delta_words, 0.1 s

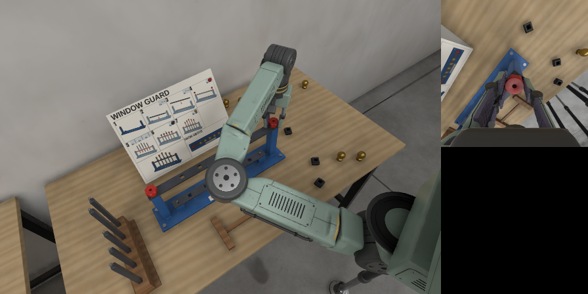R 120 674 609, 0 100 0, 95 0 -32, 33. Base. Camera 874, -8 80 60, 100 9 0

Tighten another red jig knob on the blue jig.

R right 1 up 1 near 1 tipaway 0 open 14 B500500500
